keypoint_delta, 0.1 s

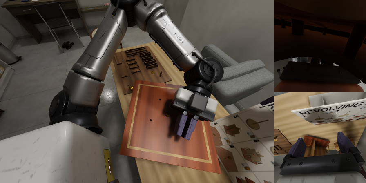R 440 276 87, 0 100 0, 33 0 -95, 94. L 115 262 43, -42 31 -86, 90 0 -44, 8. Base. Head 71 58. Camera 575, 0 85 53, 100 0 0

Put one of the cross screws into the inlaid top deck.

L500504501494499504508499497 B500500500
